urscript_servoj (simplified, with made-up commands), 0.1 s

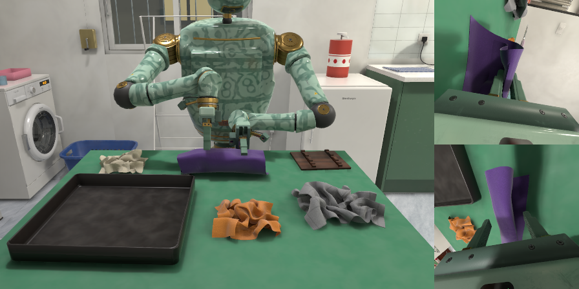R joints 73 22 -75 115 93 -127 34, 462 -47 92, 34 1 -94, -94 -7 -34, 70. L joints 55 25 -97 118 9 -122 47, 478 72 69, 97 5 -24, 24 2 97, 15. Torso joints 283. Base. Camera 1461 57 479, -93 -7 -36, -7 100 -1
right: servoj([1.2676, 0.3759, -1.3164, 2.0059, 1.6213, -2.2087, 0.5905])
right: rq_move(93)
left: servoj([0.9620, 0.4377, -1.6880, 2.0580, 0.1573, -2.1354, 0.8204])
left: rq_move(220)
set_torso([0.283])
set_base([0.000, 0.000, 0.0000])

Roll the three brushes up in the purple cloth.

right: servoj([1.3107, 0.3503, -1.2985, 1.8857, 1.7964, -2.2060, 0.5434])
left: rq_move(235)
